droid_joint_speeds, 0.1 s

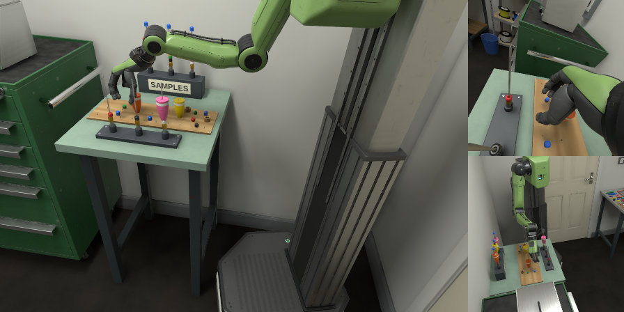R joints 11 14 90 -66 42, 563 -273 89, 12 17 -98, 81 -59 -1, 45, tips 15 17 124, 24 76 126, 7 76 125, -10 40 66. Torso joints 852. Base. Camera 360 676 548, -14 -80 -59, -99 13 7

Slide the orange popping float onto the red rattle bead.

[-0.13, 0.31, 0.21, -0.23, 0.04, 0.53, 0.000, 0.000, 0.000, 0.000, 0.000, 0.000, 0.000, 0.000, 0.000, 0.000, 0.000, 0.000, 0.000, 0.000, 0.000, 0.00]
